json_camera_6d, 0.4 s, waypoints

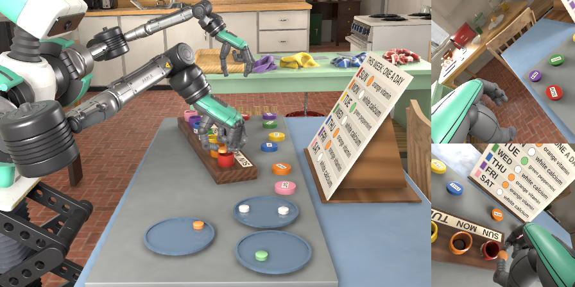R 15 22 1022, -5 94 33, 100 6 -2, 6, tips 18 31 107, 18 61 108, 6 45 65, -10 41 58, -22 41 53. L 66 -227 1535, 3 94 34, -99 -2 12, 47, tips 15 -16 125, 24 -78 125, 6 -78 126, -10 -40 66, -22 -39 60. Base. Camera 434, -3 -94 -33
{"right": {"position": [0.015, 0.022, 1.022], "rotation": [0.036, -0.330, 0.943, 0.998, 0.057, -0.018], "gripper": 0.006, "thumb": [0.018, 0.031, 0.107], "index": [0.018, 0.061, 0.108], "middle": [0.006, 0.045, 0.065], "ring": [-0.010, 0.041, 0.058], "little": [-0.022, 0.041, 0.053]}, "left": {"position": [0.066, -0.227, 1.535], "rotation": [-0.122, 0.338, -0.933, -0.992, -0.016, 0.124], "gripper": 0.047, "thumb": [0.015, -0.016, 0.125], "index": [0.024, -0.078, 0.125], "middle": [0.006, -0.078, 0.126], "ring": [-0.010, -0.040, 0.066], "little": [-0.022, -0.039, 0.060]}, "base": [0.000, 0.000, 0.000]}

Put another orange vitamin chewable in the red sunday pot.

{"right": {"position": [0.021, 0.021, 1.042], "rotation": [0.036, -0.333, 0.942, 0.998, 0.053, -0.020], "gripper": 0.000, "thumb": [0.018, 0.033, 0.105], "index": [0.019, 0.056, 0.106], "middle": [0.006, 0.045, 0.065], "ring": [-0.011, 0.042, 0.057], "little": [-0.021, 0.040, 0.053]}, "left": {"position": [0.065, -0.227, 1.535], "rotation": [-0.120, 0.349, -0.930, -0.992, -0.012, 0.123], "gripper": 0.047, "thumb": [0.015, -0.015, 0.125], "index": [0.024, -0.078, 0.125], "middle": [0.006, -0.078, 0.126], "ring": [-0.010, -0.041, 0.065], "little": [-0.022, -0.039, 0.060]}, "base": [0.000, 0.000, -0.001]}
